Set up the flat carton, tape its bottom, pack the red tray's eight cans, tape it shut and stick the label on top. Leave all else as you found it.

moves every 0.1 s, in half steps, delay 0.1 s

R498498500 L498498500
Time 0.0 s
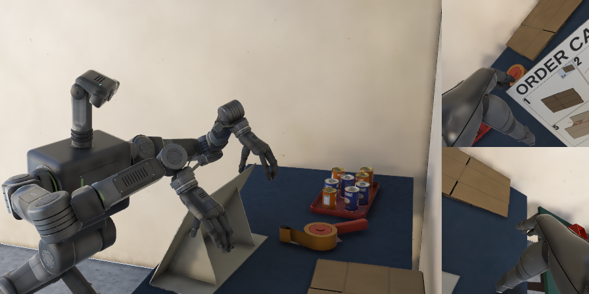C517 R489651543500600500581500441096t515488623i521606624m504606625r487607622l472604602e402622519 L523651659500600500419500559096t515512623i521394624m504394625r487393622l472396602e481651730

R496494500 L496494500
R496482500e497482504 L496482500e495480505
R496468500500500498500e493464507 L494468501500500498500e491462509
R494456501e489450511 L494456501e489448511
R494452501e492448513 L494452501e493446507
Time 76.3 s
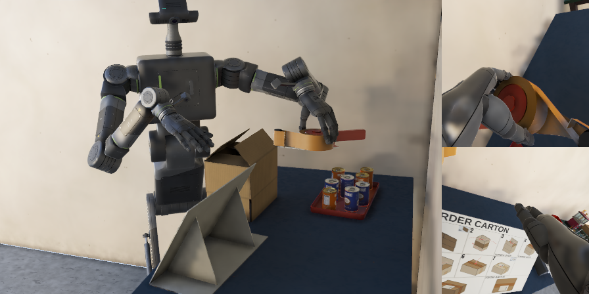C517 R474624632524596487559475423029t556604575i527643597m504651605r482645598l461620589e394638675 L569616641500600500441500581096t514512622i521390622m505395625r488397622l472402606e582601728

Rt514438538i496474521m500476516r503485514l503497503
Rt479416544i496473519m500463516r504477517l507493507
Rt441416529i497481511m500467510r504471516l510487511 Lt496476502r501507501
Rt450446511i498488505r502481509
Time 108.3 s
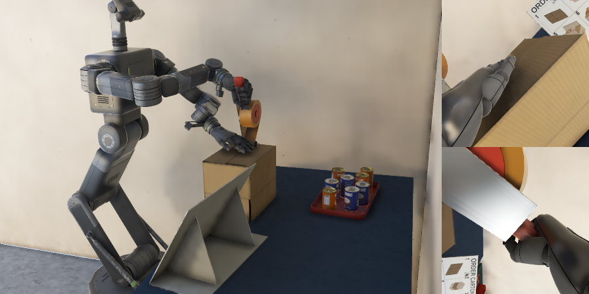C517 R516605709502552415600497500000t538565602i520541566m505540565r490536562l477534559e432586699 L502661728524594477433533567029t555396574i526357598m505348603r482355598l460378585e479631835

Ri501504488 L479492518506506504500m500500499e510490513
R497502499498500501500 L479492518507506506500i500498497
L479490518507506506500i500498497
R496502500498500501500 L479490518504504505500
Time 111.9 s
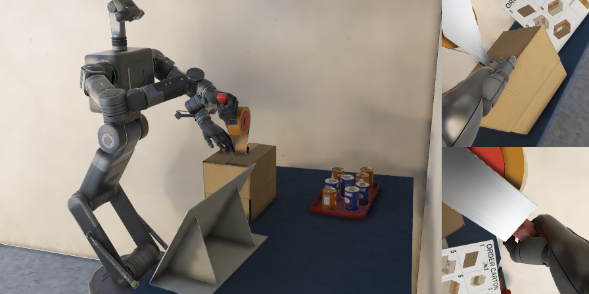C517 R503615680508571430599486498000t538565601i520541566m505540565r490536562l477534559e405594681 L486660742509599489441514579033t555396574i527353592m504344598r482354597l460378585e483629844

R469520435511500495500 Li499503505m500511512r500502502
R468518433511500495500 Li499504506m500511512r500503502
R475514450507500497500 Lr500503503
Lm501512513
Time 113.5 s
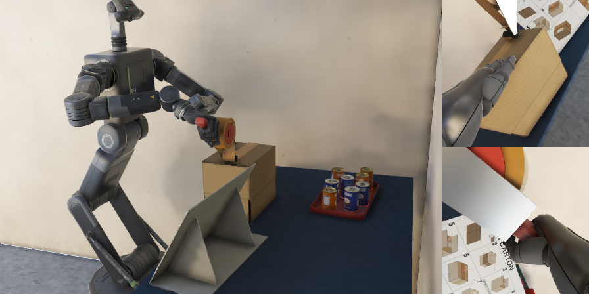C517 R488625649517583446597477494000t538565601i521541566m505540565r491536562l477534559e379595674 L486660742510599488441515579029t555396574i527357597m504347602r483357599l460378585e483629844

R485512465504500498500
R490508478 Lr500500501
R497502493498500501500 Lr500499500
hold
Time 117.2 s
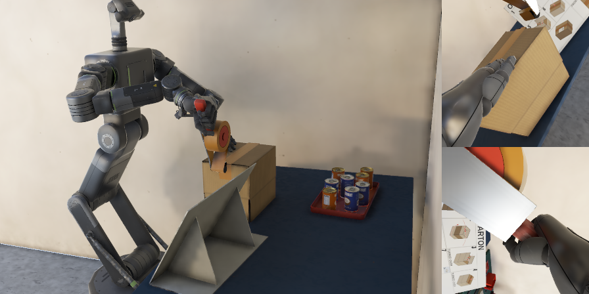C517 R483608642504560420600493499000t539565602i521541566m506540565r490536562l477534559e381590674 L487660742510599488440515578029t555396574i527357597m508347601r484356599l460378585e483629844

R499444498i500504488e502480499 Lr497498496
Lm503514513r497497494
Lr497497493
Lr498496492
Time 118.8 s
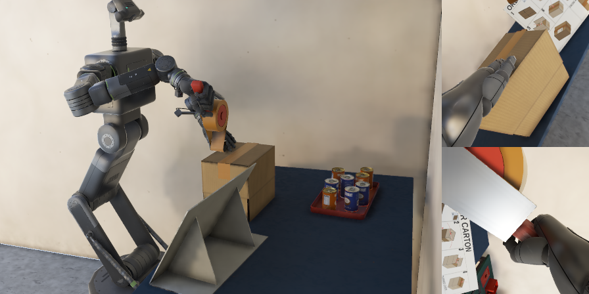C517 R485596645511567426599488504000t538565601i520541566m505540565r490536562l477534559e381586673 L486656742508599490440513579025t555396574i527357597m505355611r482355598l460378585e484628844

R535490609535460485500 L508418514495510504500m499495495e526460508
R538492615537458484500 L515434520491512504500m500489490
R541492617538456483500 L518444521489514505500
R543496617538454483500 L518450521489514505500m501494494
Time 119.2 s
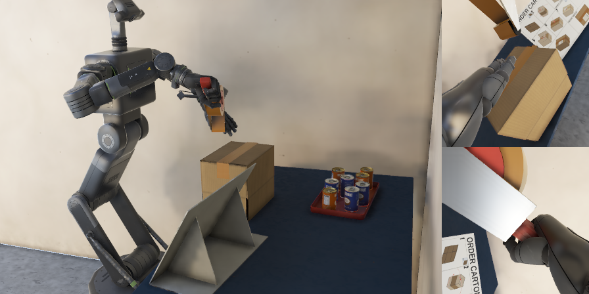C517 R493596667535578448593476527000t538565601i520541566m505540565r490536562l477534559e381587673 L489641745505599486445515582027t555396574i527357597m504351607r482355598l460378585e488621845

R542494615538456483500e521510504 L518452521489514505500m500497496
R541496613538456483500 L517452519489514505500
R542498615539456485500 L518446516486516504500t499499500m500499499
R545506616535456485500 L515440513486516502500t500499500i503498497
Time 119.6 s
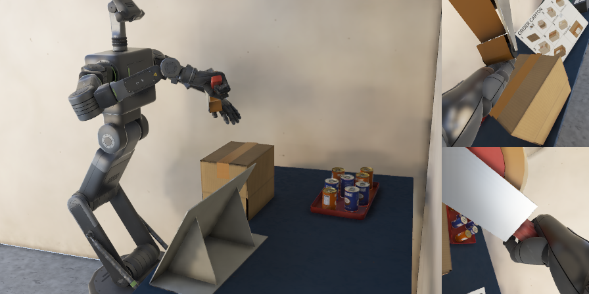C517 R502594690556581483578456545000t538565601i520541566m505540565r490536562l477534559e384589674 L493633748499598479452518586028t555396574i524359599m504347602r482355598l460378585e491618853

R545510607530464484500 L511444510487516501500i502498498
R531510569517482490500 L505462507t501501500
R517508528504498494500i501505488 Lt500500501
Lt501500500i500501501
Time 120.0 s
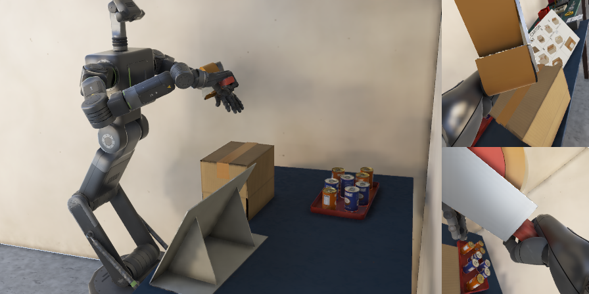C517 R509595708562577513562442553000t538566601i520541566m505540565r490536562l477534559e393597677 L496625750495596472459524588030t556397574i527356596m504347602r482355598l460378585e492616858

Rt496508496i501504488 L491494500501500497500t500499500
L493494499
R498502486
R487502466497508499500 Lt502501500
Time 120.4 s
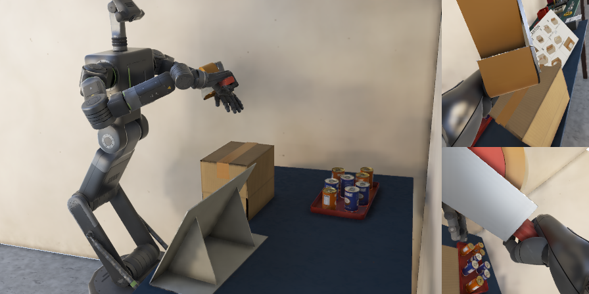C517 R509595708563577514561441553000t538565602i521541566m505540565r490536562l477534559e394598677 L495625750495596472459523588029t555396574i527357597m504347602r482355598l460378585e492615858

R485504461501502497500t496509495
R489504474511490495500i501505488 Lt501501500
R498502501522476490500
R508500523529466487500
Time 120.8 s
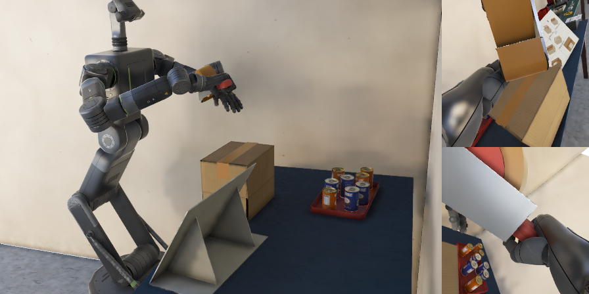C517 R507596702564574520556437554000t538565602i521541566m505540565r490536562l477534559e391600677 L495624750496596472459524588030t556396574i527357597m504347602r482355598l460378585e492615857

R516502537535458485500i501504488
R519500542537454486500e574540544 Lt500499500
R519502542537454486500
R518500540537454486500 L497498503
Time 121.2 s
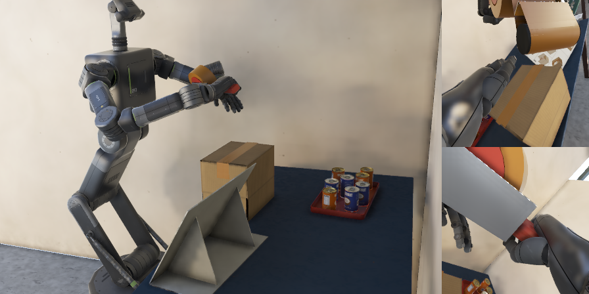C517 R510596710561559553533420551000t538565602i521541566m505540565r490536562l477534559e402610684 L495624750496596472459524588030t556396574i527357597m504347602r482355598l460378585e492615857

R512502532528464490500
R504498520
hold
Ri500504488
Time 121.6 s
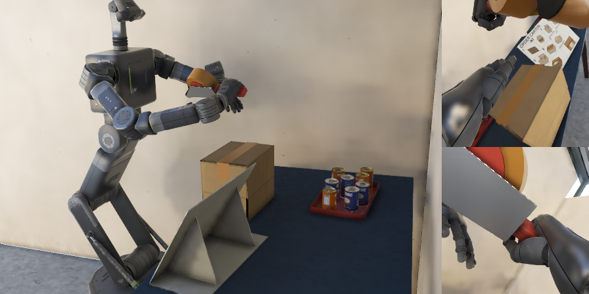C517 R512596716552544573516411542000t538565602i521541566m505540565r490536562l477534559e415613693 L495624750496596472459524588029t556396574i527357597m504347602r482355598l460378585e492615857

R496496502
R499496503499500507500t496509494
hold
B502500498
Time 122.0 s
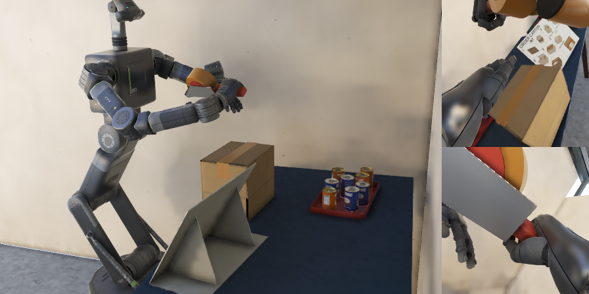C517 R512596716552545572518411543000t538565602i520541566m505540565r490536562l477534559e415613692 L495624750496596472459524588029t556396574i527357597m504347602r482355598l460378585e492615857

B508499492
B515498483
B523496474
B531495466
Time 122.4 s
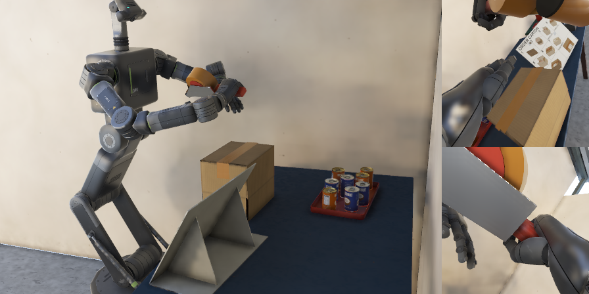C517 R512596710554546570519412543000t538565601i520541566m505540565r490536562l477534559e415613690 L496624745495596472462524589029t556396574i527357597m504347602r482355598l460378585e496615853

Ri501504488 B538493459
B543492453
B548491447
B552491442
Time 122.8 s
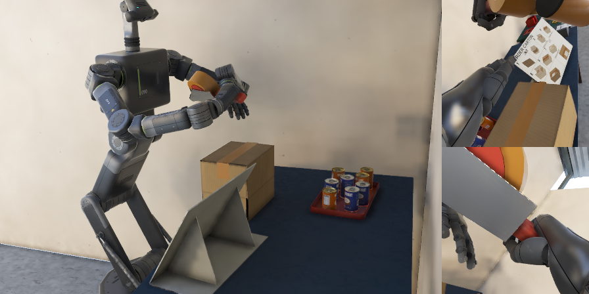C517 R513596686562546563525412540000t538565601i520541566m505540565r490536562l477534559e414613680 L502624722492596473473524593029t556396574i527357597m504347602r482355598l460378585e513615832

B556490439
B558489437
B558488435
B559488434
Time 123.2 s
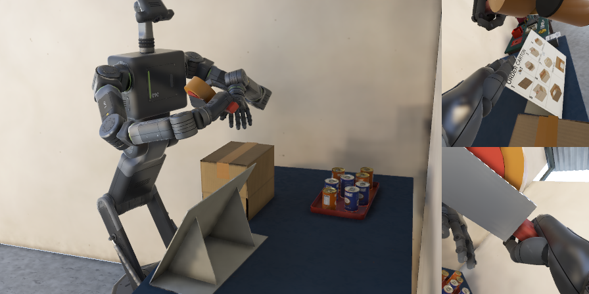C517 R509597651573546551532412535000t538565601i520541566m505540565r490536562l477534559e410613664 L504624689487596475491524597029t556396574i527357597m504347602r482355598l460378585e534615797

R493496501500500503500i501504489 B558489435
B556489438
Rr500506488 B554489440
B550491446
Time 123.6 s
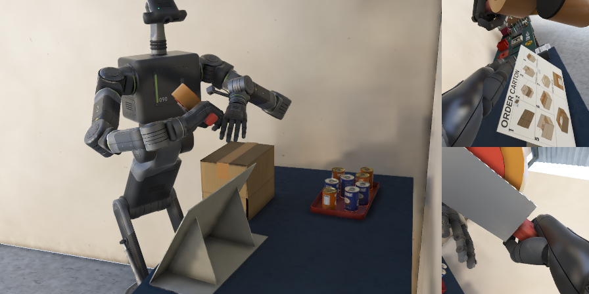C517 R497597617581546536538412528000t538565601i521541566m505540565r490536562l477534559e402613648 L499624655482596478509524597029t556396574i527357597m504347602r482355598l460378585e550615754

B544492451
B539493457
R498492508 B533494463
B526496471
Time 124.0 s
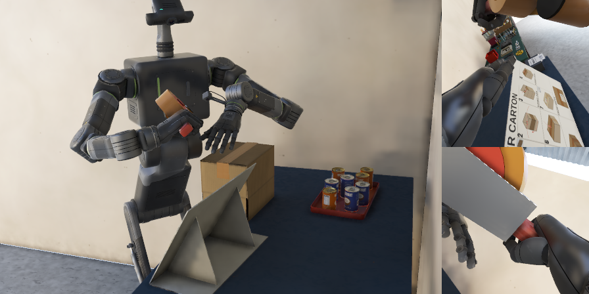C517 R484597593585546525541412523000t538565601i521541566m505540565r491536562l477534559e394613636 L492624631480596481523524595029t556396574i527357597m504347602r482355598l460378585e556615720

B518497480
B510499489
B496500504
B487499515
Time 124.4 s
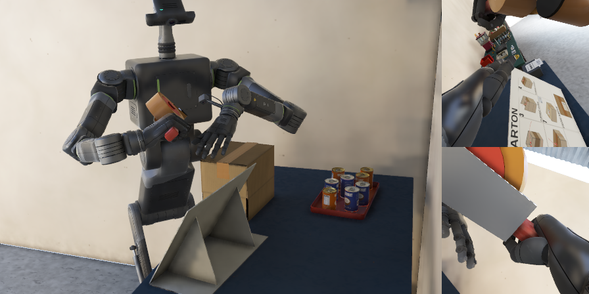C517 R479597585586546520542412521000t538565601i521541566m505540565r491536562l477534559e390613632 L488625622479596482528523593029t556396574i527357597m504347602r482355598l460378585e557615705

B486498516
hold
Rt495509495
hold
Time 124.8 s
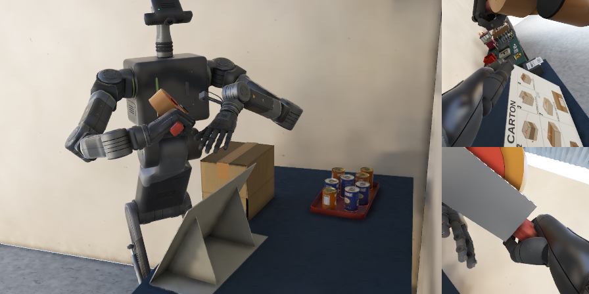C517 R481595592586546522541412523000t538565601i521541566m505540565r491536562l477534559e391613634 L489623629480596480524524594029t556396574i527357597m504347602r482355598l460378585e556615713

R506502492
hold
hold
Rr499505489
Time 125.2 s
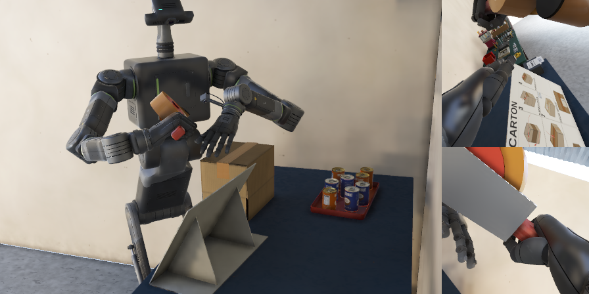C517 R482597589586546523542412522000t538565601i521541566m505540565r491536562l477534559e392613633 L490625627479596482524523594029t556396574i527357597m504347602r482355598l460378585e556615712

hold
hold
R502498501t496509495
L501498503
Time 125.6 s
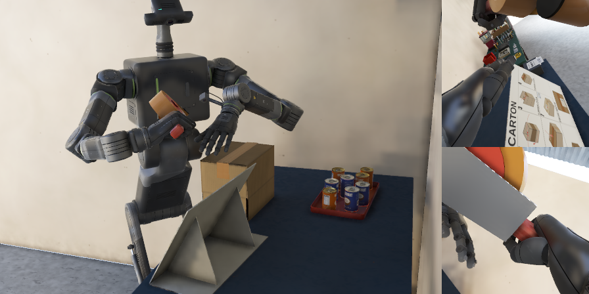C517 R481596590586546523542412522000t538565602i521541566m505540565r490536562l477534559e392613634 L490624627479596481524524594029t556396574i527357597m504347602r482355598l460378585e556615712

hold
hold
Ri500504488
hold
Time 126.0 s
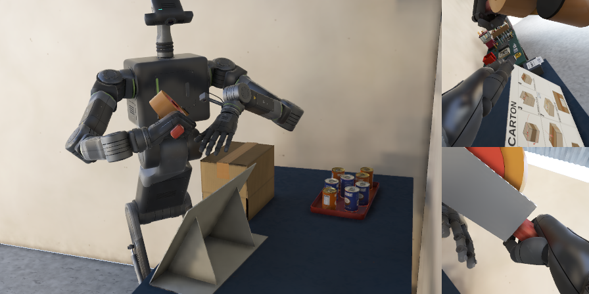C517 R481596590586546523542412522000t538565602i521541566m505540565r490536562l477534559e391613634 L490624627479596481524524594029t556396574i527357597m504347602r482355598l460378585e556615712

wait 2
Ri501504488
Lt511507503i499501502m500501501
Rt497509495 Lt528533515i497505505m500504503r501502501l501500500
Lt524567532i495509508m500510505r502504502l503499499
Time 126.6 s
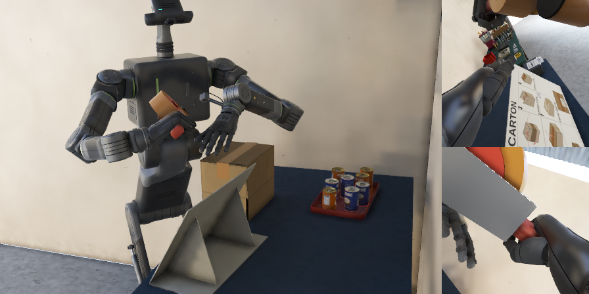C517 R481596590586546523542412522000t538565602i520541566m505540565r490536562l477534559e391613634 L490624627479596481524524594030t558397575i527357597m504347602r482355598l460378585e556615712

Lt492593537i495511507m500515504r504509505l506498499
Lt447600522i497508504m500514502r504509504l507498498
Lt436574501l506499499
Rt496509494 Lm500506500r501503501
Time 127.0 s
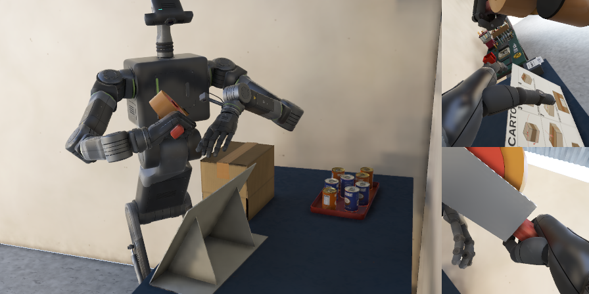C517 R481596590586546523542412522000t538565602i520541566m505540565r490536562l477534559e391613634 L490624627479596481524524594096t561495617i521369606m504364608r486364603l466376584e556615712

Lt480517490r501503501
Lt495506494
R503494504 L503492504499502502500t498500498i500502502m500503502r500505503l501501502
R515494510 L522460509494512508500t499493506i500508507m500508507r500506505l502506507
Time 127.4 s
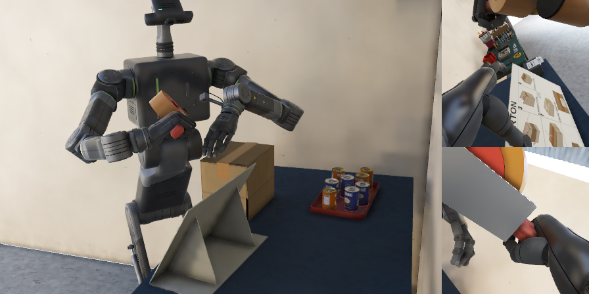C517 R481596590586546523542412522000t538565602i520541566m505540565r490536562l477534559e391613634 L490624627479596481524524594096t516536607i521370607m504370608r488369605l469375584e556615712

R530494520t496509495 L546418514489524517500i500501501m499500500l501504505
R543496526 L565390517486532524500t500492505i500504502m500502500r500504504l501504504
R545496527 L569386519485536526500t500501499i500504503m500504503r500503503
R544496524 L567388518485536526500t500500501i500504503m500504504r500504503l501503503
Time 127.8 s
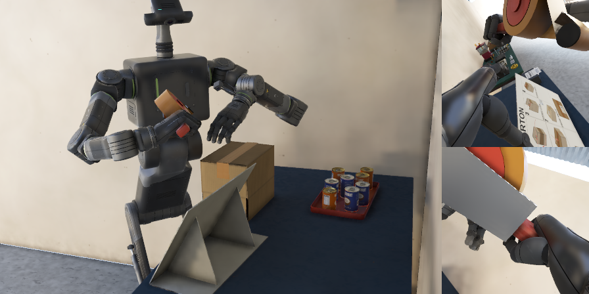C517 R486596592586546523542412522000t538565602i520541566m505540565r490536562l477534559e393614634 L496611629468592479534532588096t515529613i521374610m504373611r488375610l471380589e562611717

R540496522503502504500 L563386516483536525500i500503503m500503504
R540496522 L559388516485536526500t500498501i500502502m500503502
R540496522e518500500 L559388516485536526500t500497501i500501500m500502500
R541494525504500502500t495509495e521498499 L559390516485536526500t500487506i500507503m500505501
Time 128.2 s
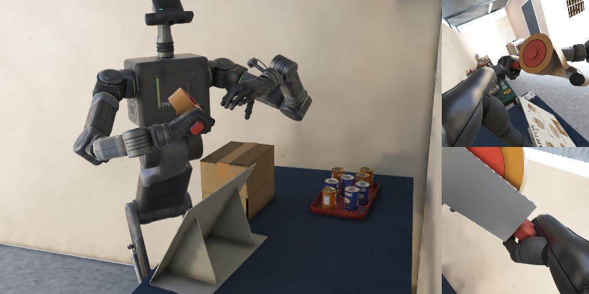C517 R495596596586547522543412522000t538565602i520541566m505540565r490536562l477534559e397615634 L509589632447583480547548574096t515528614i521379614m504378616r488379613l472383592e564607718

R540494522e522498500 L559390516485534526500t500499501i500501501m500500501
R544494524e526500502 L548400515486532524500t500498501i500502501m500501501
R547496526r500506488e529498501 L532420512487530521500t500507496i500497499m500499500
R557496533e535498502 L495466506491522513500t500504498
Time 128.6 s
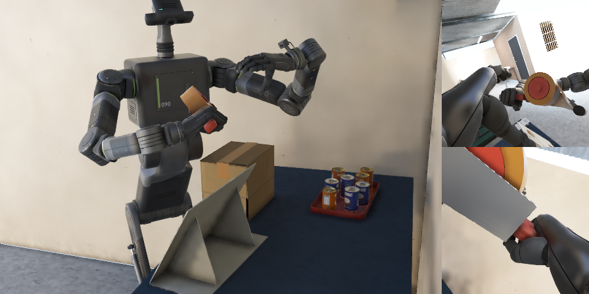C517 R504596601586547522542412521000t538565602i520541566m505540565r490536562l477534559e402616635 L520568635430570487553564556096t515523617i521382616m504380616r488379613l472383592e562599711

R564494537e540498505 L455512500494514508500m500499500
R555494532503502504500e536498505 L424554495
R534494522e523498503 L411570494
R513496511t496509494e511498501 L416568494
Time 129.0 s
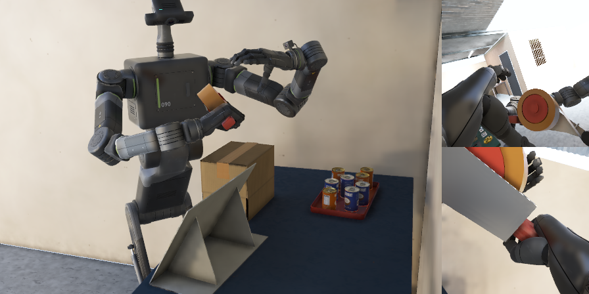C517 R516596607585547522543412521000t538565602i520541566m505540565r491536562l477534559e408616635 L514567635424564491554570547096t515527615i521380615m504380616r488379613l472383592e558602707

R501498503e505496498 L427556495
R497496501e502494496 L442542495
Re501494498 L454534497
L473520500
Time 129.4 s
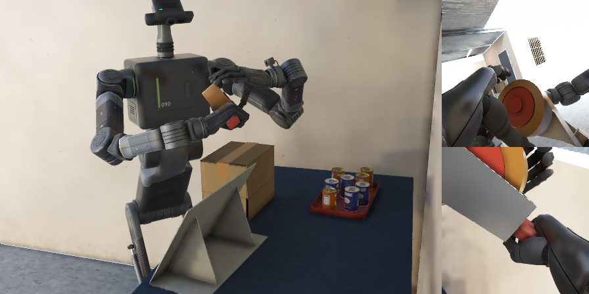C517 R518596608585547522543412521000t538565601i520541566m505540565r491536562l477534559e410616636 L500579633424565491554570547096t515527615i521380615m504380616r488379613l472383592e554612708

L490506502
hold
Ri501504488
hold
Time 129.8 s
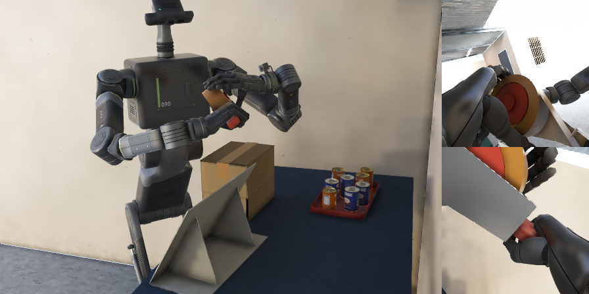C517 R518596608585547522543412521000t538565601i520541566m505540565r491536562l477534559e410616636 L496582633424564491554570547096t515527615i521380615m504380616r488379613l472383592e553614708

hold
hold
R495496502 L498496504
Rm501506492
Rt497508495
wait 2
Rr499505489 Lt500496502i500505503m500505503r500506504l500504504
Lt500495503
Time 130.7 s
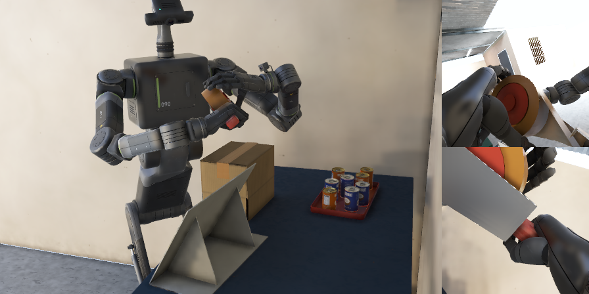C517 R517596608585547522543412521000t538565601i521541566m506540565r491536562l477534559e409616636 L496582633424565491554570547096t515527615i521380615m504380616r488379613l472383592e553614708

Li500504503m500505503r500505504l500505504
Li500503502m500504503r500505503l500505504
Rm500506492 Lt500501500i500504503m500504503r500506503l500504503
Rt496508496 Lt500504497i500504503m500504503r500506503l500504503
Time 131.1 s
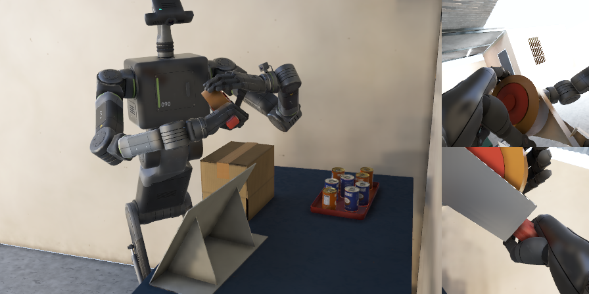C517 R517596608585547522543412521000t538565601i521541566m506540565r490536562l477534559e409616636 L496582633424565491554570547096t515522618i521385619m504386620r488386618l472389598e553614708

Li500505503m500505503r500505503l500506504
Li500501500m500505503r500504502l500506504
Lm500505502r500505501
Lm500505501r500505500l501503502
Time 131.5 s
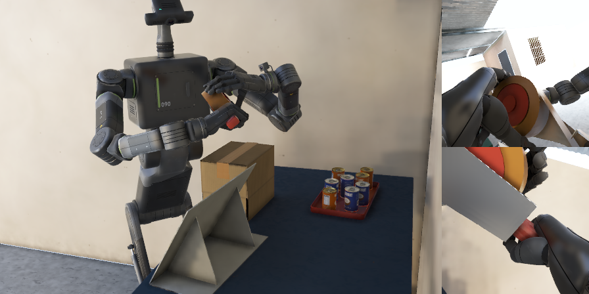C517 R517596608586547522543412521000t538565602i521541566m505540565r490536562l477534559e409616636 L496582633424564491554570547096t515525615i521389621m504391624r488393621l472396602e553614708

Lm500505500r500505500l501503502
Rt495509495 Li500499500m500505500r499505500l500503502
Lt500498501i500501500m500501500r499499500l500499500
Lt500489505i500506502m500503501r500497500
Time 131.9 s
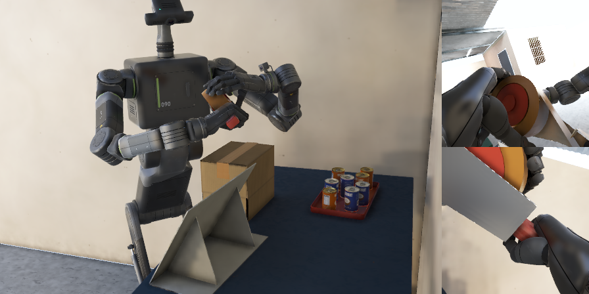C517 R517596608586547522543412521000t538565602i521541566m505540565r490536562l477534559e409616636 L496582633424565491554570547096t515526615i521388621m504396625r488399622l472400605e553614708

Lt501478508i500512503m500507501
R498496504504498502500 Lt501469508i500517504m500511501
R499496502 Lm500513501
Lt500477505m500515501
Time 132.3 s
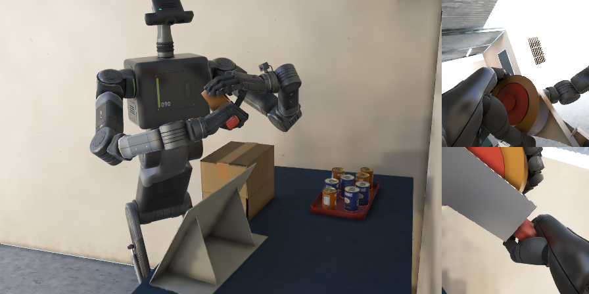C517 R517596608585547522543412521000t538565602i521541566m505540565r490536562l477534559e409616636 L496582633424565491554570547096t516516620i521393622m504396625r488397622l472400604e553614708

L496498503499500502500t499480504i500516504m500516501
Lm500517501
Rt496509495
hold
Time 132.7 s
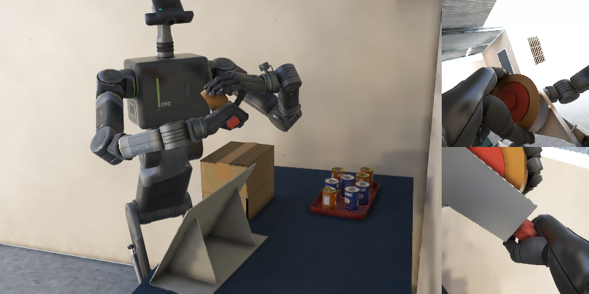C517 R517596608585547523543412521000t538565602i521541566m505540565r490536562l477534559e410615635 L497582633424565492555569547096t515511622i521391621m504394625r488397622l472400604e553614708

hold
R502498501501504498500t498499500i500499500m500500499r500501498l501502497 Lt499483502i499519505m500519501
Rt496489510i500495519m500499506r500500501
Rt492467522i501509547m500509536r500500520l501499506
Rt484443521i502545556m499537554r498525551l499506531 Lt499483502i499521505
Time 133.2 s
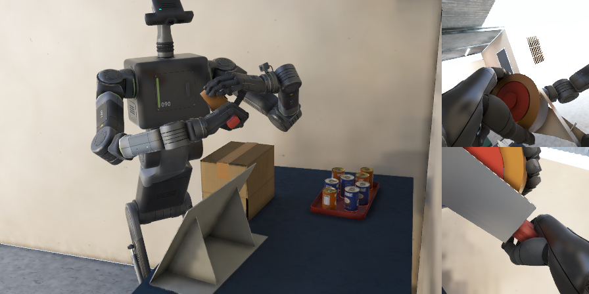C517 R517596608585547524542412522000t538556609i520536579m505538570r490535565l477534562e410616636 L496583633425565492555569547096t515512623i521390621m504393625r488396622l472399604e553614708

Rt483445511i502567535m501558548r496557555l496538546 L496492503
R499502502t487463501m500556523r498568533l497571530
Rt493477495i498524497m498526504l495559508 Lt498484501
Rt493487496i499508498m499514499r501519498l497527495 Lt496484501m502520501
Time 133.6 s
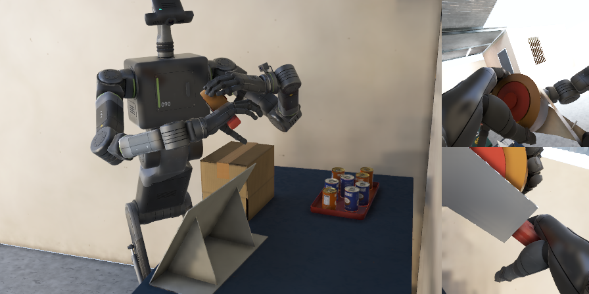C517 R517596608585547522543412521088t520496626i522601626m505598627r487595624l473587609e410616636 L496582633424565492554570547096t517512623i521390621m503393625r488396622l472399604e553614708

Rt495494498r500507499l500506497
Rl500503499
Lt494487501i500522505
R479486498
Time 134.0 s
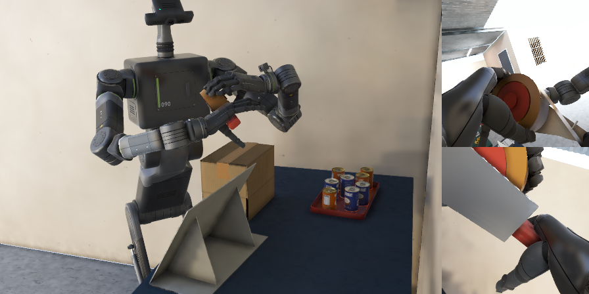C517 R517596608586547522543412520096t515488623i521606624m504606625r488607622l472602603e410616636 L496582633424564492554570547096t518509623i521391621m504394625r488396622l472399604e553614708

R436462486l500502499e453486487
R396442475e426476483
R378432472e418472486
R386442478504500500500t501500500e428478493 L506498505504494497500
